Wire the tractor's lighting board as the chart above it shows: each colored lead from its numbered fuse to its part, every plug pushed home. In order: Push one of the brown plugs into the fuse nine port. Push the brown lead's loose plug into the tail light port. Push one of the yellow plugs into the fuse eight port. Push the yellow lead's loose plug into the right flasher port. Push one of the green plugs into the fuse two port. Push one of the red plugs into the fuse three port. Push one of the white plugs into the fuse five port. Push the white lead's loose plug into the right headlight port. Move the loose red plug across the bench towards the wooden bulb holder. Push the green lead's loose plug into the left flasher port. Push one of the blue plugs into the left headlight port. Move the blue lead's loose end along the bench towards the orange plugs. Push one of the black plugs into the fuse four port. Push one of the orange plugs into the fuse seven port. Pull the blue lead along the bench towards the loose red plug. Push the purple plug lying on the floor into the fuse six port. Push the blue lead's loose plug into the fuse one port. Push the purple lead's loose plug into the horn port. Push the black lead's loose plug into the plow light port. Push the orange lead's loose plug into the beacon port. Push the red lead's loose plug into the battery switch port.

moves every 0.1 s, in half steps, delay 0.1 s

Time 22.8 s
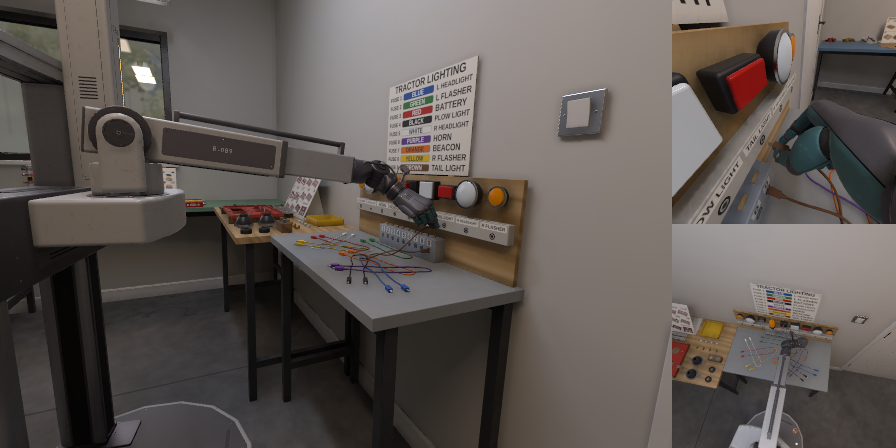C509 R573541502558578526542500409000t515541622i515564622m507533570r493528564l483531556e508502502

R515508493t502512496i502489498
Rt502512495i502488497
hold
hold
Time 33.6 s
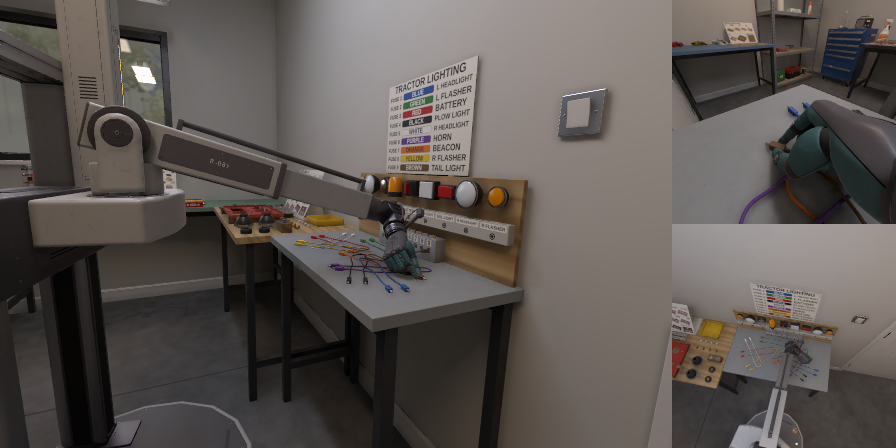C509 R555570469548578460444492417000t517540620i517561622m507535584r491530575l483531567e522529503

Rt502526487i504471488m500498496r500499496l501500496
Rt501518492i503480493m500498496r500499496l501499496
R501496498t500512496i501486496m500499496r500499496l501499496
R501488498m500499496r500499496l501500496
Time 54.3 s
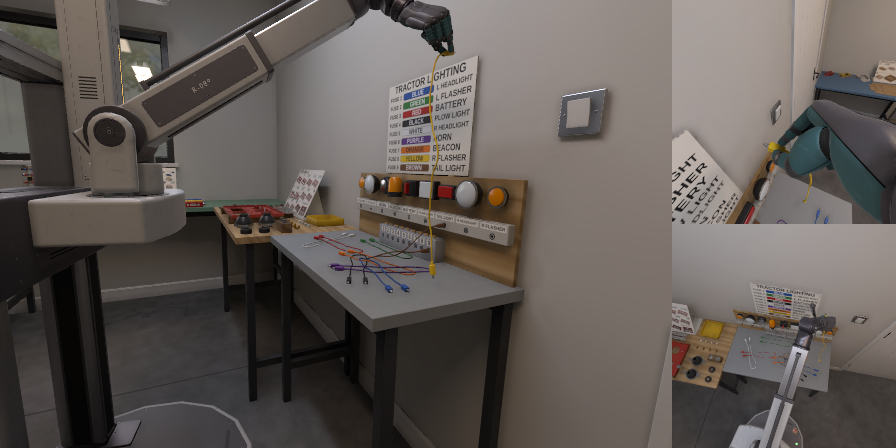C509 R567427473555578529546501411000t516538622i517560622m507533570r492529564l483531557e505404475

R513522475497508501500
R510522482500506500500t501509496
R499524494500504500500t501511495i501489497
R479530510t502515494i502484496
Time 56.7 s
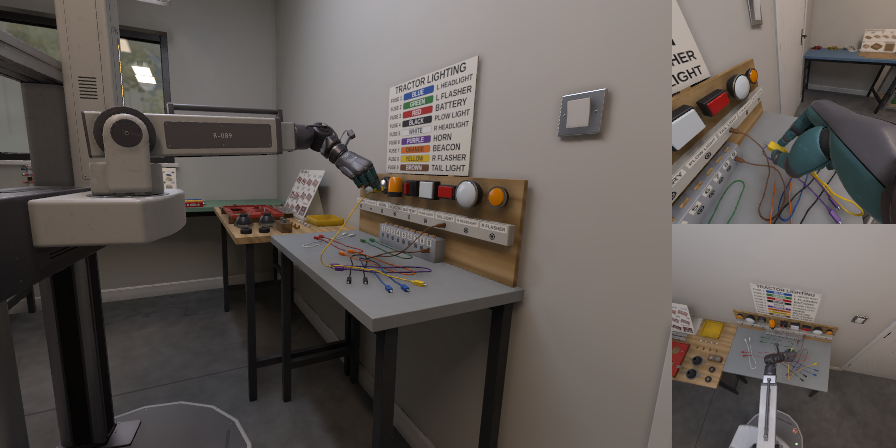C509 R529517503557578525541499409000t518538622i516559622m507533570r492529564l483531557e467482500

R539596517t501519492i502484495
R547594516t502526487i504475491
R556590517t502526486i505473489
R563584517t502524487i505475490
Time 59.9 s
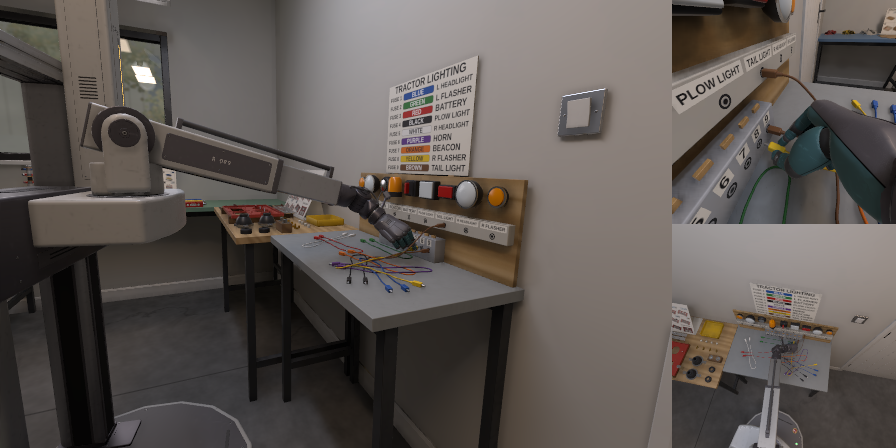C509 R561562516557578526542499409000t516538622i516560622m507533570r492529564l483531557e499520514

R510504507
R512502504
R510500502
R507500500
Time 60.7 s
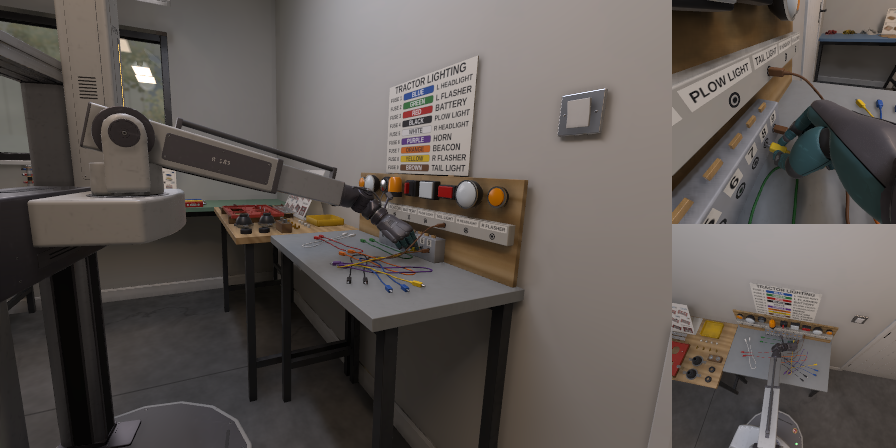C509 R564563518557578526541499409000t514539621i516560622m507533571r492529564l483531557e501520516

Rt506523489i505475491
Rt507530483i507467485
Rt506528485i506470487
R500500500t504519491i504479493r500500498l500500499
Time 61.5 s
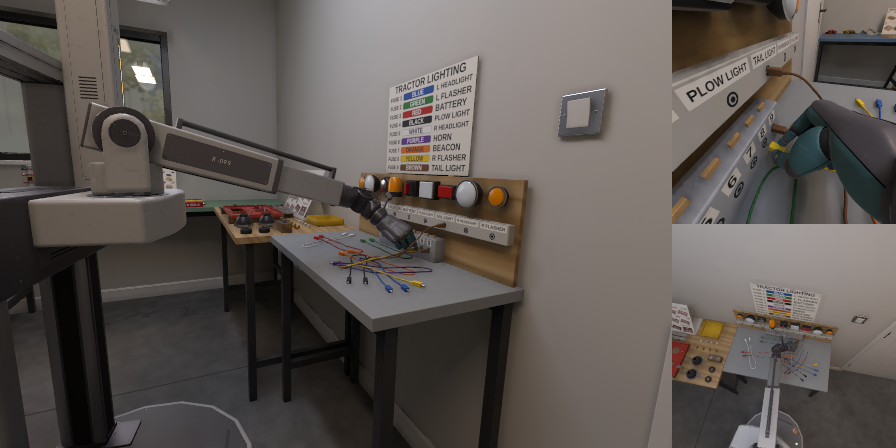C509 R563563518557578526542499409000t517538622i516558622m507533570r492528563l483531556e500521515

R501500496m500500503r499501501l501500503
R506500499t501508497m500500504r499501502l501500504
R509500501t501509497i501494499
R509498501t501510496i501493498m500500501
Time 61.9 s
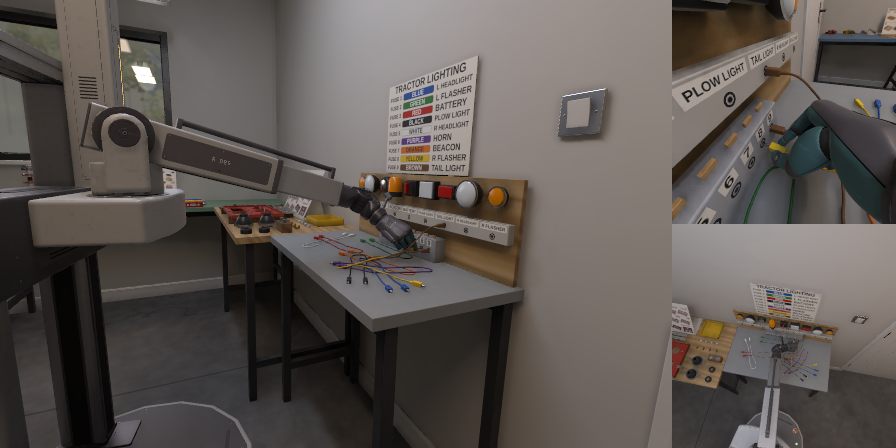C509 R563563517557578526542499409000t516537622i516560622m507533573r492529566l483531558e500521515

R509498501i501492498m500500499r500500498l501500500
Rt501510496i501490497m500500498r500500497
Rt502513495i502486496m500500498l500500499
Rt504519491i504479493
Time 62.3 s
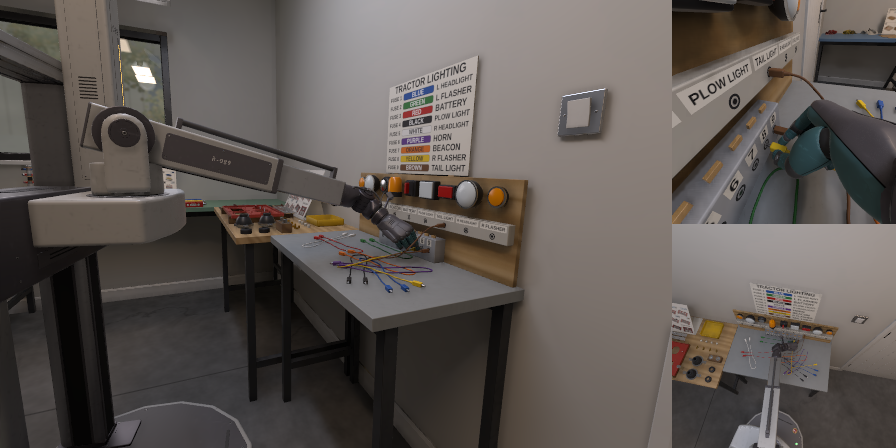C509 R564563518557578526542500409000t516539622i516561622m507533572r492529565l483531558e501520515

Rt504524489i504475491m500500499
Rt505527486i505471488m500500499l501500500
Rt504528484i503467485m500500499r500500498
R503502502t505528485i504468486m500500499
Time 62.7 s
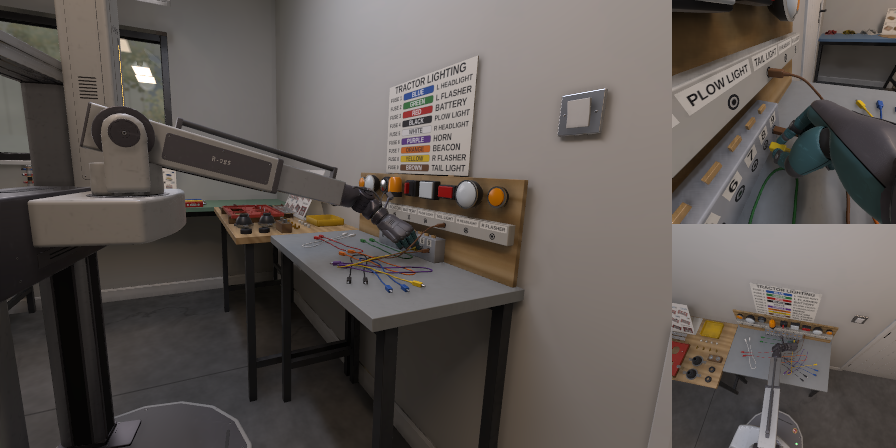C509 R564563517558578526541499409000t516540621i518561622m507533571r492529565l483531557e501520515

R506500499t504523489i504474490m500500499l501500500
R507500500t504520491i504478492
R509502501t504521490i504477492
R511502505i503476491
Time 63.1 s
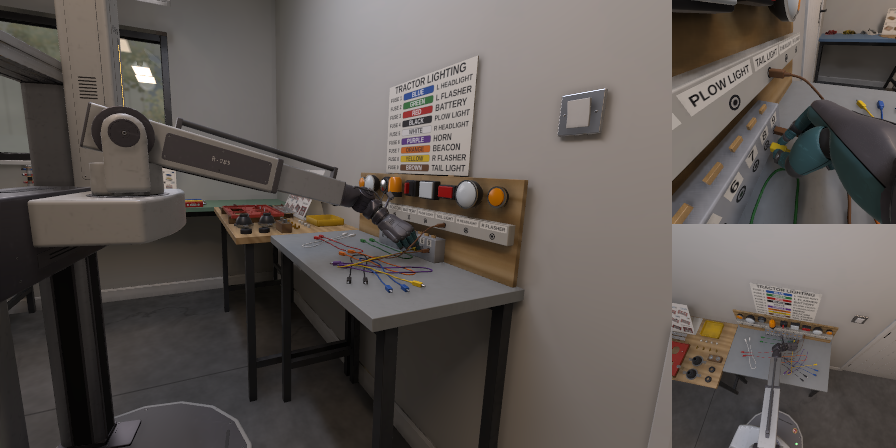C509 R565563518557578526541499409000t515540621i517561622m507533570r492529564l483531557e502520515

R511502508t505521490
R510504510t506520491i504477492
R508504513
R509504511
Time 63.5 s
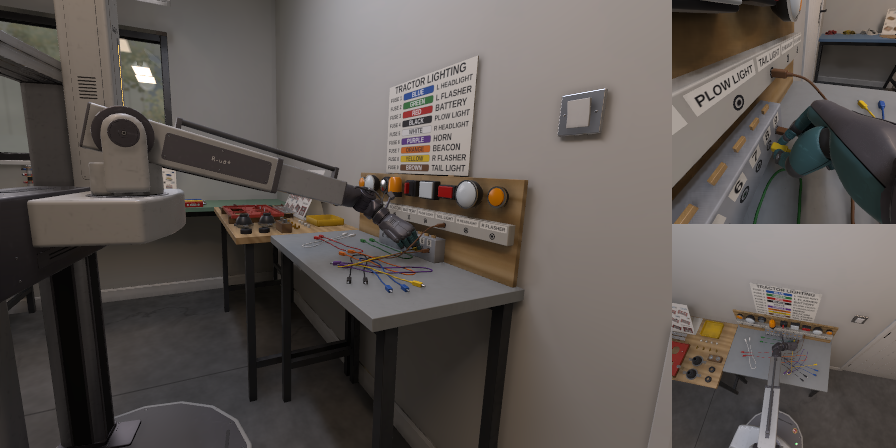C509 R565563518558578525541499409000t515540621i517561622m507533570r492529564l483531557e503521517

R511504508
R514504505i502475491
R513504502
R513504502
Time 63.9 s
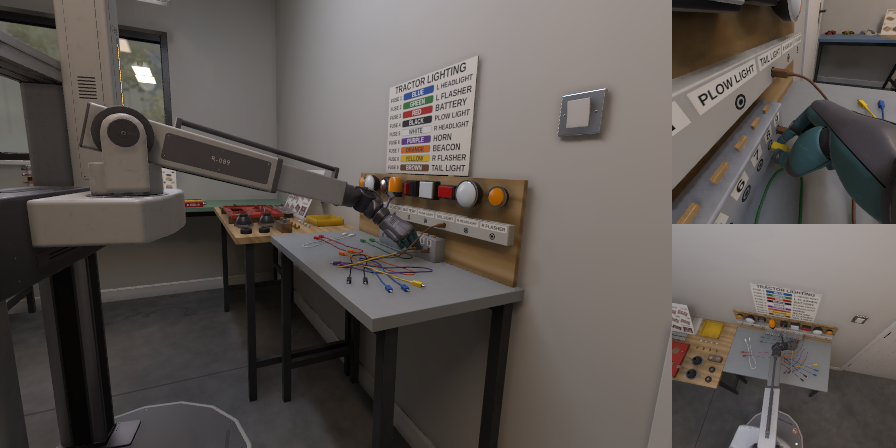C509 R566562519558578525541499409000t515540621i517561622m507533570r492529564l483531556e503521517

hold
hold
hold
Rt504512495i501485496r500500499
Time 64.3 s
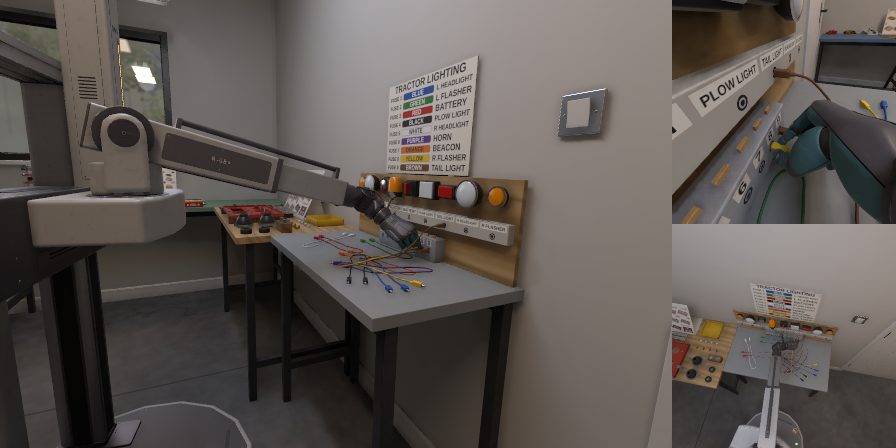C509 R566563519558578526541499409000t515540621i517561622m507533570r492529564l483531556e504521517

R504502501t501502499i500498499r500500499
R503502499t500499500i500501500r499500500l499500500
R501502498r499500500l499500500
R501500496t500499500i501500500r500501500l501500500
R499496494i500501500r501500500l501500500
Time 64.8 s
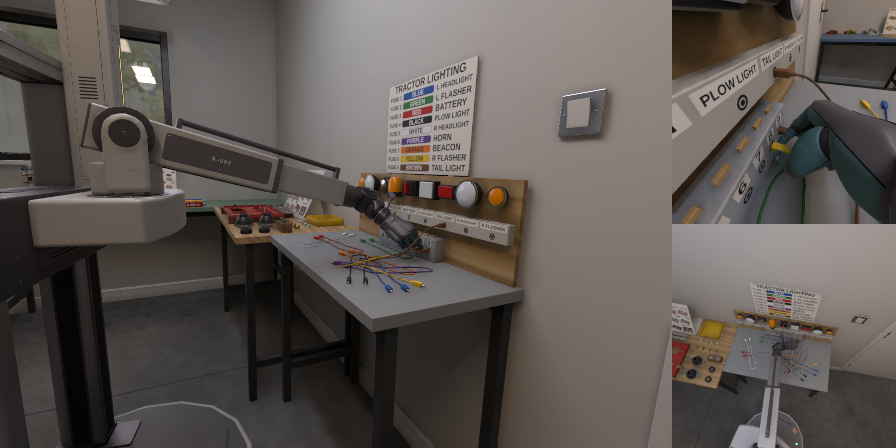C509 R566563519558578526542499409000t514538622i517563622m507533570r492529564l482531556e503520516

R489482488502502501500t500496500i500504501
R475464480500504500500t501492500i499504501m500501507r500499505l500499504
R464440468500510500500t501492500i499502500m499502511r499501507l500499507
R461426458499520502500i499500500m499502509r499501506l500501507
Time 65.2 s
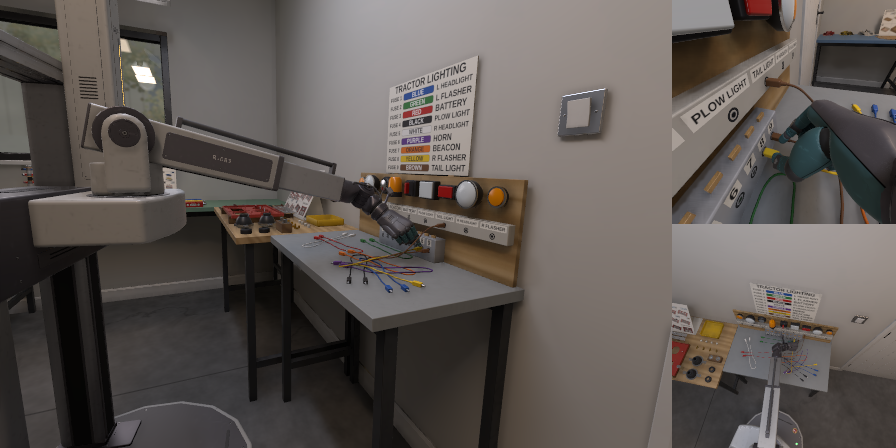C509 R563557516558578525540500408003t515532622i516567623m507533574r493529567l483530558e501517515

R463422445497528501500t500496500i499502500m499502508r499502508l500501507
R464426436497532501500i499502500m500501506r499501507
R469436429496536502500m500501505r499500504
R475452427496538502500m500501503r500501502l500502505
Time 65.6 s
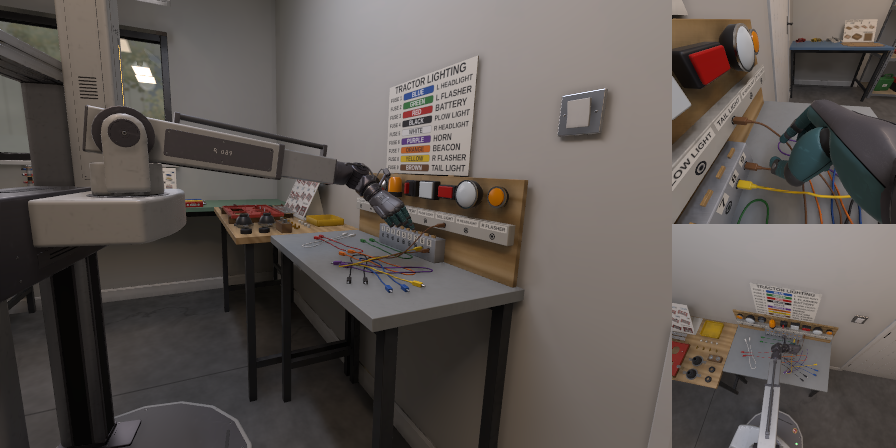C509 R554540501561578509517498401010t515527622i515568623m506535585r491531577l482531567e495501510

R481472426494540501500r500501501
R485488426494540501500l500501502
R487506428496540502500l500500501
R489520429496540502500l500500501
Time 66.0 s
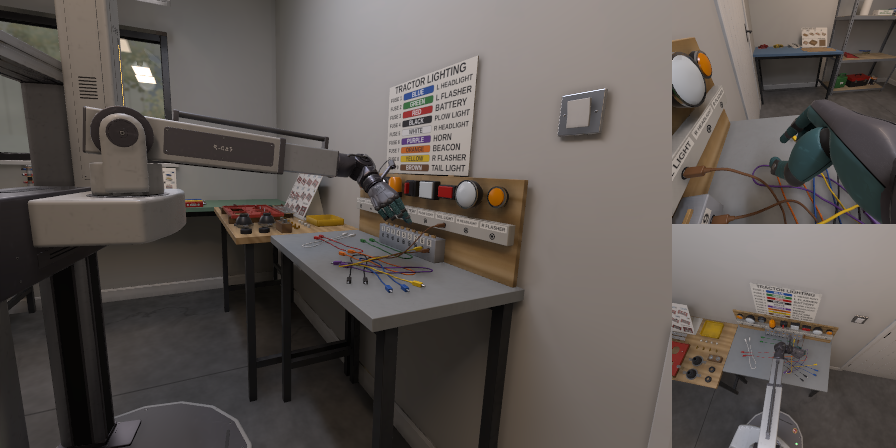C509 R550536487561579492493496400010t515527622i515568623m506536586r491532578l482532570e497498507

R490538430494540501500
R492552431494540501500
R491568435497540501500
R491576443497536501500
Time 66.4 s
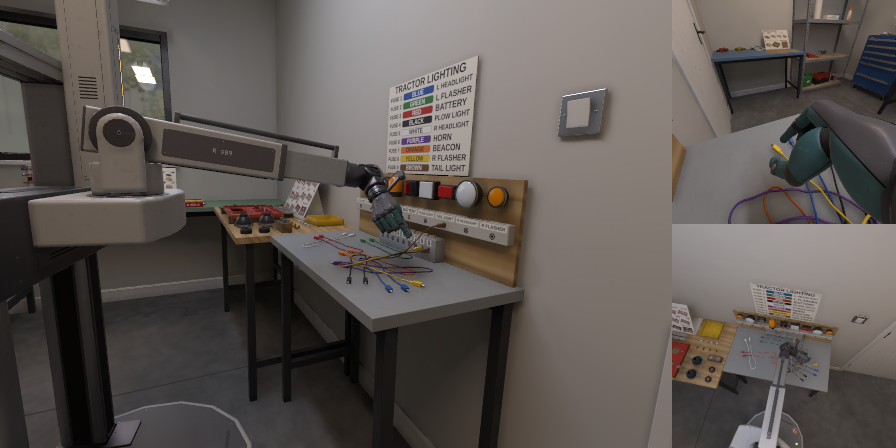C509 R548545472556578473465493407010t515527622i515569623m506536586r491532578l482532570e504504502

R492572455496530502500
R494562469498524503500
R495548482499516502500
R498534489500508500500
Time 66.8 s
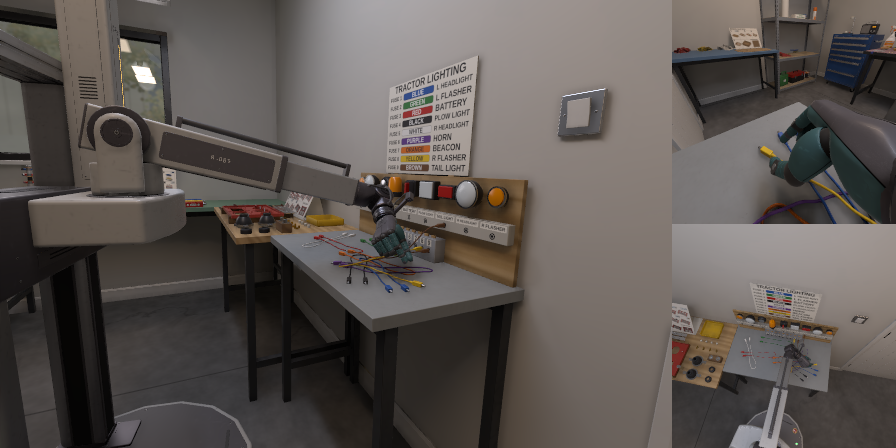C509 R546560463548578460446491416010t515527622i515569623m506536586r491532578l482532570e512520497

R499516494500504500500
hold
hold
hold
R511504484502498501500
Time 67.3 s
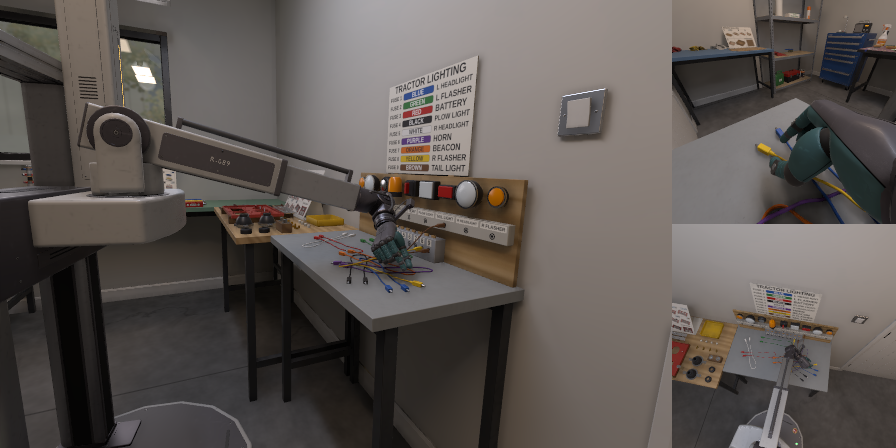C509 R545562462548578459445491417010t515527622i515569623m506536586r491532578l482532570e513522497

R521510470501496503500t500501500
R522518469499496502500t500504500i500497500
R517524475500496500500
R513528482t500504501i501496500
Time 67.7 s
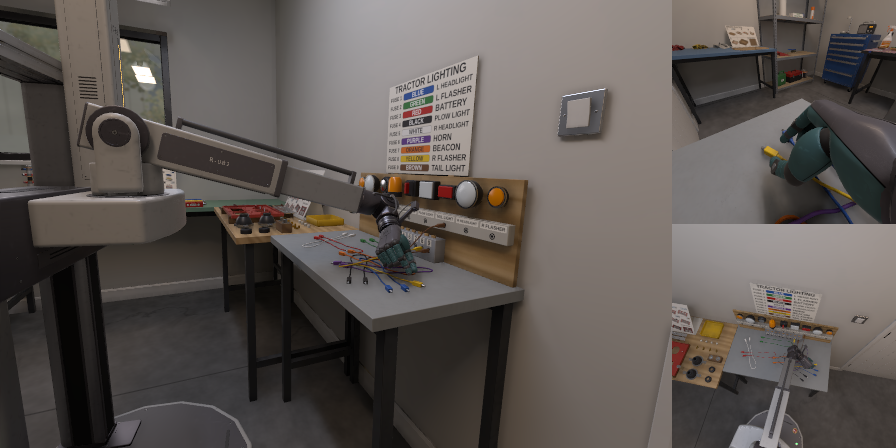C509 R549565457548578460447490416008t515529622i515567623m506536586r491532578l482532570e515525492

R507528490500498500500t500503500i501496499
R502520497t500504500i501495499
Rt500505500i500499500
R501504498i499503500
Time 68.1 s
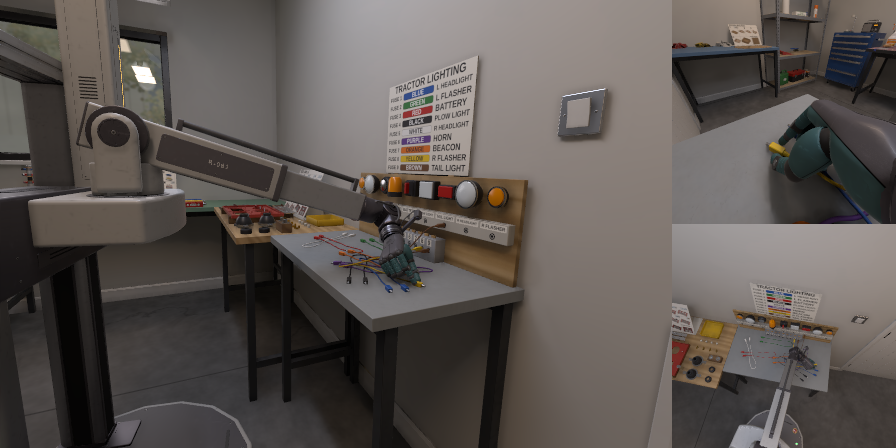C509 R550569456548578461447490415001t516533622i516562622m506536586r491532578l482532570e516528491

Rt499504500i500502500
Rt498503500i500498500
Ri500499500
Rt498502500
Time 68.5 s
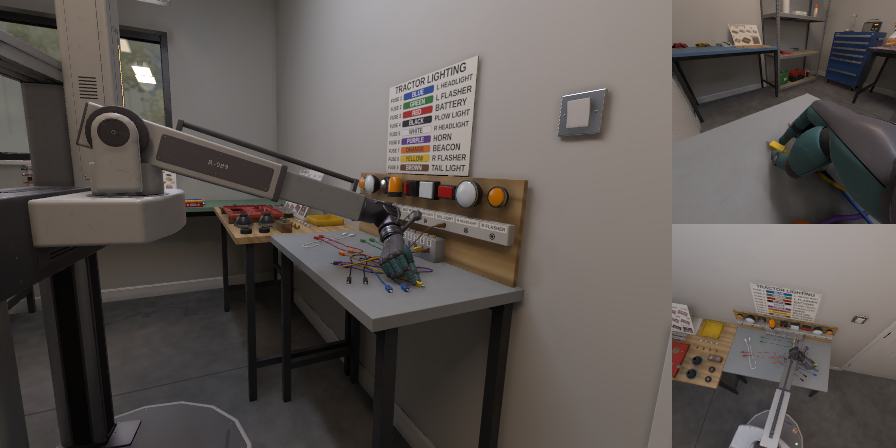C509 R550570456549578461448490415000t517537622i516564622m506536586r491532578l482532570e516528491

R503502499t499512495i501492498m500500499r500499498l500500499
Rt502525487i504478493m500498496r500499496l501499497
Rt504533480i506467486l502499496
Rt503524487i504475491m500498496r500499496l502500496
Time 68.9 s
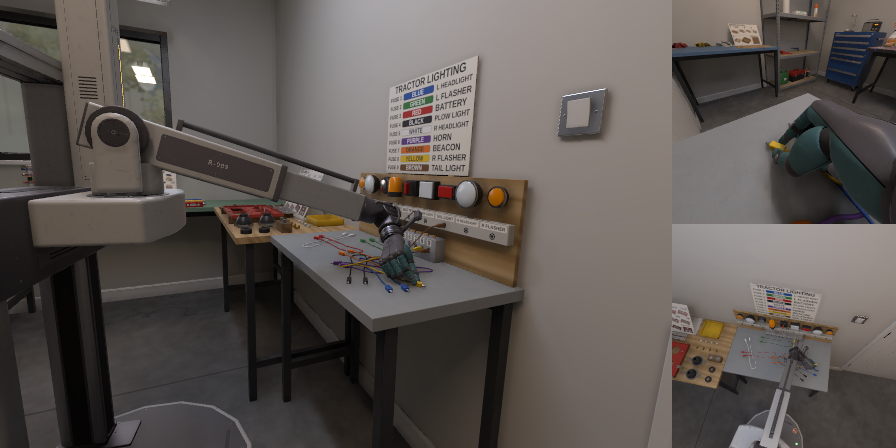C509 R550570456548578461448490415000t516541621i517562622m506536585r491531576l482531568e516529491

R500496500t501514493i501483495m500498496r500499496l502500496
R497488501t501511495i501487496m500498496r500499496l501499496
R495476504m501498496r500499496l501499496
R489456509i502488497m501499496r500499496l500499496
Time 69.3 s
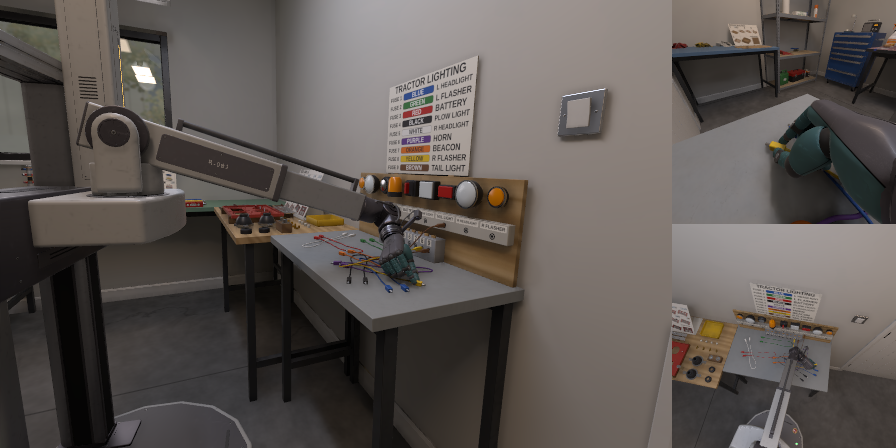C509 R550568456548578461448490415000t516541621i516562622m506534582r492530572l484531562e515526492

R480436515m500499496r500499496
R471418524m500499496r500499496l500500498
R465406529t502515494i503483495m500499496r500499496
R463402533500498500500t502518492i503480494m500499496r500500496l500501499
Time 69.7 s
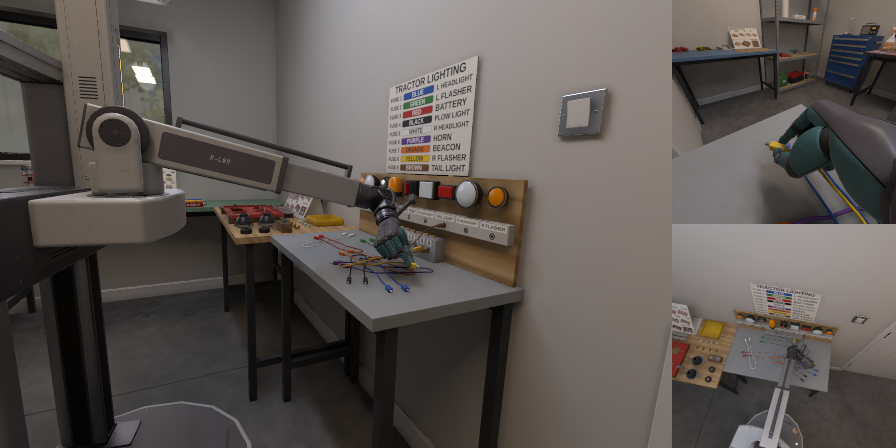C509 R545553460548578461448490415000t516541620i516563622m507533578r492528568l483530558e509512495

R462402534500494500500t503521490i504476492m500499496l500501499
R463404535500492500500t504524487i504473490m500499496r500500497
R463404535500492500500t505527485i503470487m500499496r500500497
R463404535500490500500t507528484i499469486
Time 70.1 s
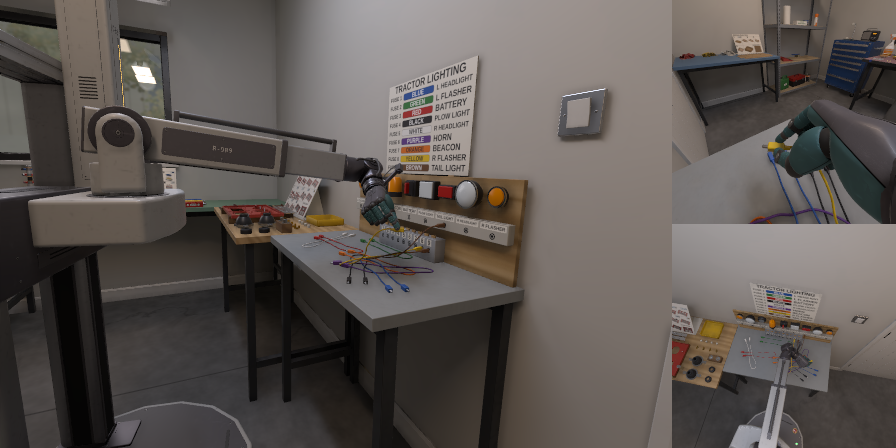C509 R537535467550579463451491413000t515542620i522561622m507532574r492528565l483531557e501498499

R463402535500488500500i503470486m500500497
R466402535501486498500t509529483i504470487
R468400532501484498500
R474400531501480498500
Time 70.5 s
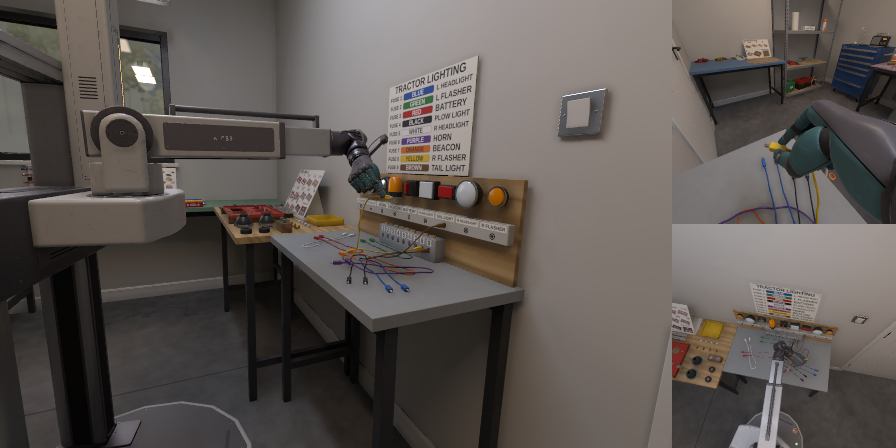C509 R529514475553579469459492409000t515540621i516561622m507532570r492528564l483531556e490480504

R480400525502476501500
R499416512503470499500
R521440495503464499500
R546478476504462498500
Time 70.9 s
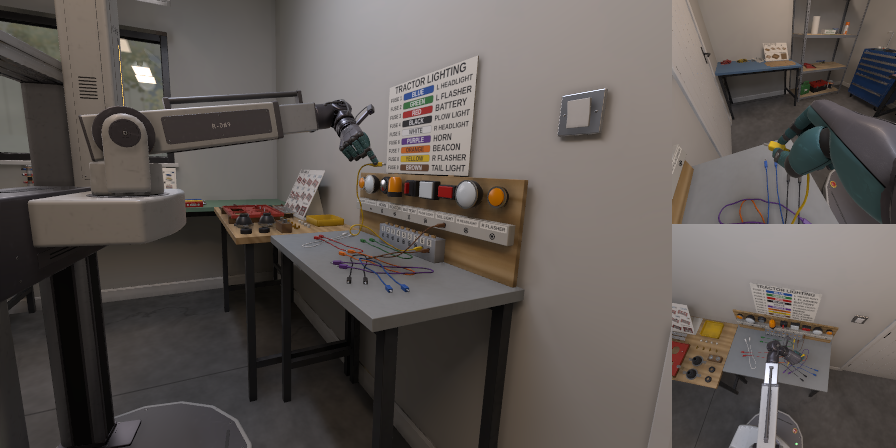C509 R525493480558579482478494403000t517541621i517561622m507532570r492528564l483531556e479461502

R565514460504462498500
R576544450502464497500
R579558450501468498500
R578568452503474499500
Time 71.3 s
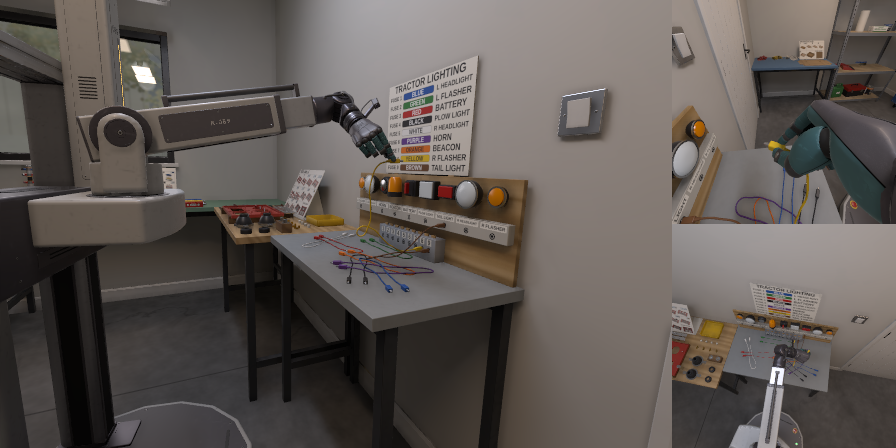C509 R537495474561579498502496400000t517541621i517561622m507532570r492528564l483531556e482464492

R576572453504476498500
R575576455504478498500
R576578458501480498500
R576578460501480498500
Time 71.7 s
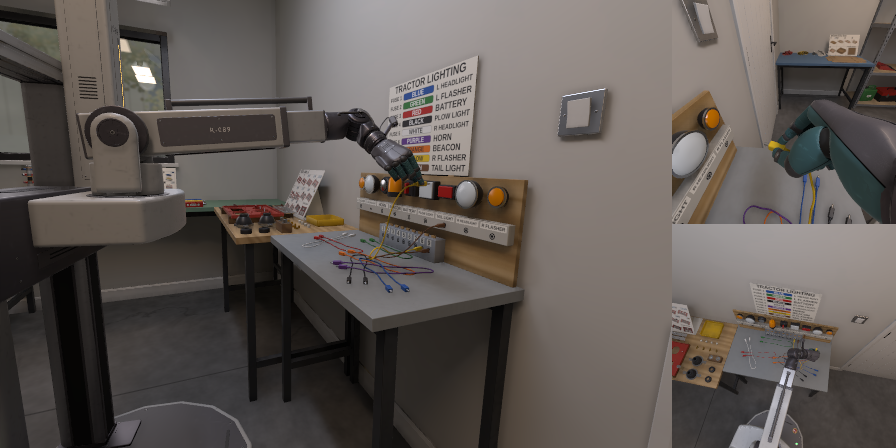C509 R553510466560579511520498402000t517541621i517561622m507532570r492528564l483531556e491475479

R576578465503480499500t507529483
R578578469503482499500
R580578475503484499500
R581572485501484498500
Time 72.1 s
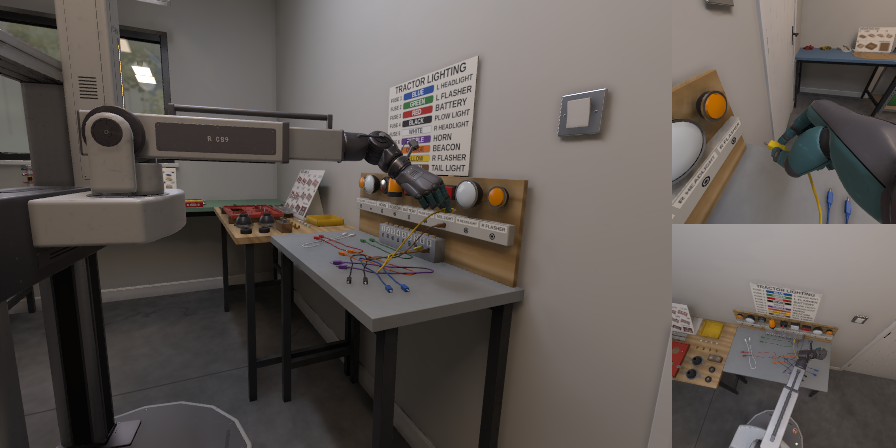C509 R571528459558579521535499406000t520541621i517561622m507532570r492528564l483531556e507492467

R581564493501488498500
R573548504501494498500t502528484
R561530511
R542514512500498500500
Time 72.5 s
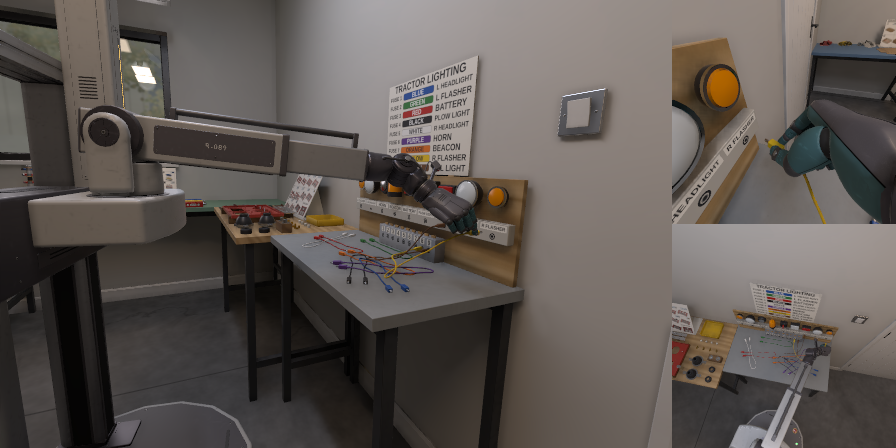C509 R587539459557578526541500409000t522541621i517561622m507532570r492528564l483531556e521501466

R528506509t500525486i504474489
R514502505t498517492i502482494r500500498l501500500
Rt497510496i501489497
hold
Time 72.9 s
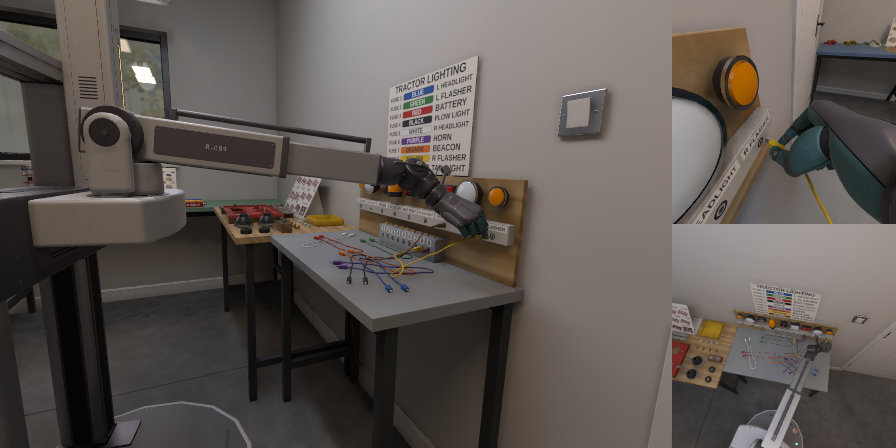C509 R592541461557578526542500409000t521541621i516561622m507532570r492528564l483531556e525501467

hold
hold
R501502498500494500500
R498502499500486500500
